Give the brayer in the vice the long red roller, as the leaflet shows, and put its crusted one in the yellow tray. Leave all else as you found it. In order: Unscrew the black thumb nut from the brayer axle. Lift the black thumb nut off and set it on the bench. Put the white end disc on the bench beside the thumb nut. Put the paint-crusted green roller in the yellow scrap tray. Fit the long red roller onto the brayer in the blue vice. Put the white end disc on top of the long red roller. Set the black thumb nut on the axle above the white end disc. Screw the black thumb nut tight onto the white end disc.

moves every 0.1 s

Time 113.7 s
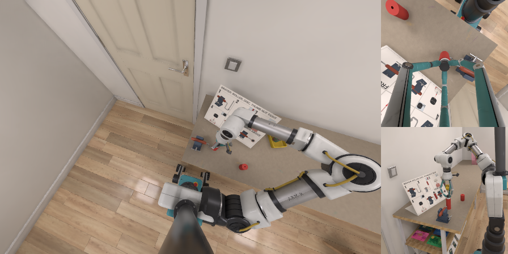C569 R543699298500600500406500535022t500483698i515509698m485508699e615599254

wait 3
Rt500506498i492496497m508495497
Rt500499500i499500500m500500501
Ri501501500m499500500
Rt500499500i501501500m499500500
Rt500498500i501501500m498501499
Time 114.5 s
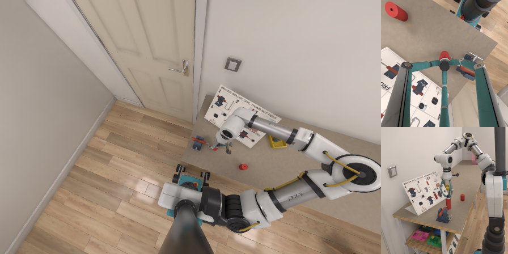C569 R543698299500600500407500538027t500480698i518510699m484509699e615599254

hold
R498499499500488500500
R498499499500467500500t500501500
R499500499500448500500t500499500i501501500m498501500e510516503
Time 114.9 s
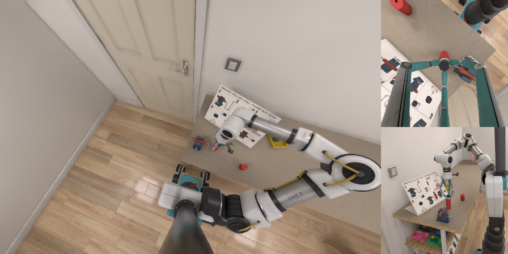C569 R543698298500600500403500525029t500479698i518511699m482510698e616600254

R499500499500437500500t500499501i502501500m498501501
R499499499500433500500
R498499499500432500500t500499501
R499499499501432500500t500499500e509520504
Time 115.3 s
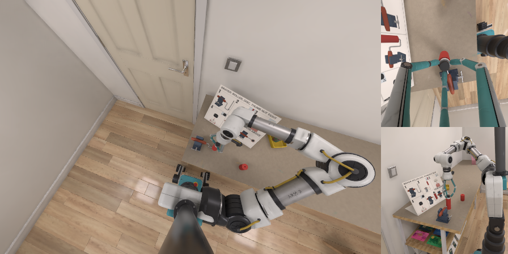C569 R543698298500600500416499445033t500478700i520512699m480511699e619607256

R499499499501432500500t500499500
R499499499501432500500e506516503
R499499499500431499500
R499499500500431499500
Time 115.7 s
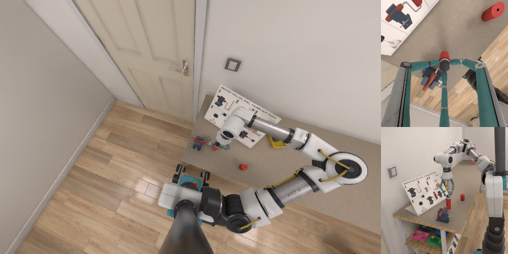C569 R543698298500600500480500402033t500477699i520512699m480511699e621612258

R498499499500431500500e506517504
R498499500500432500500
R499499499500432500500
R499499499500432500500e506516502
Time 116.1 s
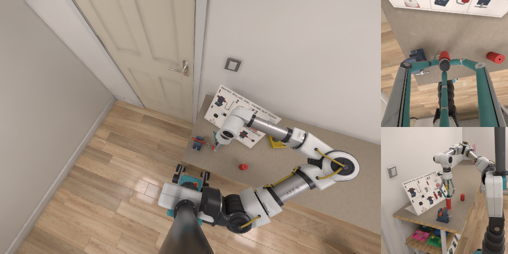C569 R543698298500600500555500416033t500477699i520512699m480511699e622617260

R499499499500431500500
R499499499500431500500e506514501
R499499499500431500500
R499499500500432500500e506514501
